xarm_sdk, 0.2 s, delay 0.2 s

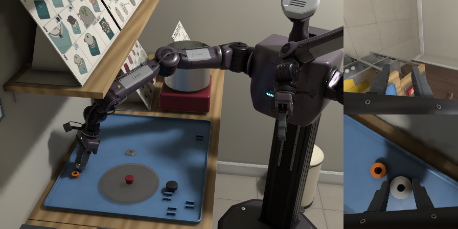R 686 -527 27, 34 -15 -93, -42 -91 0, 39. L 395 115 262, 65 32 -69, 69 12 71, 37. Base. Camera 1476 488 1008, -68 -51 -52, -60 80 1
right.set_servo_cartesian([686.2, -526.5, 27.2, -179.9, -21.8, -24.6])
right.set_gripper_position(298)
left.set_servo_cartesian([394.6, 114.7, 262.5, 133.9, -8.1, 108.1])
left.set_gripper_position(284)
base.move(0.0, 0.0, 0.0)

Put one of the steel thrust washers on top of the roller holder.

right.set_servo_cartesian([667.4, -484.5, 64.8, -179.9, -21.8, -24.6])
right.set_gripper_position(223)
left.set_servo_cartesian([393.9, 115.0, 262.7, 133.9, -8.0, 108.1])
